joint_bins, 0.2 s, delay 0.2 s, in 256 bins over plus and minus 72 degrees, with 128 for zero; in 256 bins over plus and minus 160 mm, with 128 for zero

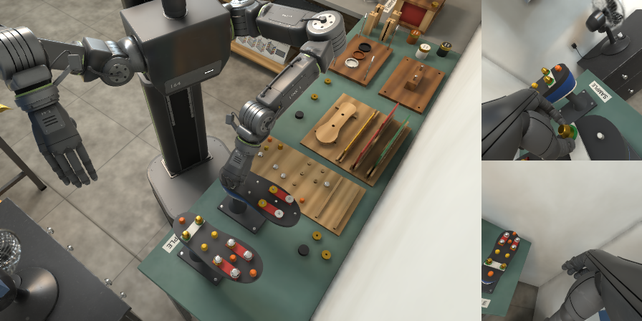R joints 6 122 25 100 -64 76 -158, 433 -368 476, 0 0 -100, 100 0 0, 81, tips 13 -10 103, 18 89 104, 3 90 105, -11 90 102, -24 88 86. L joints 109 19 -110 102 93 -40 20, 479 -73 197, 0 2 -100, -44 90 2, 9, tips 11 -25 104, 13 -55 105, 5 -38 53, -8 -36 47, -18 -35 43. Torso joints 661. Base. Camera 891 -315 1015, -47 30 -83, 52 85 2

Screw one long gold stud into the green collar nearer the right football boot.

128 128 128 128 128 128 128 255 128 128 128 128 128 128 128 128 128 128 128 128 128 128 128 130 116 129 124 130 101 170 36 128 128 128 128 128 128 128 128 128 128 128 128 128 128 128 128 128 128 128
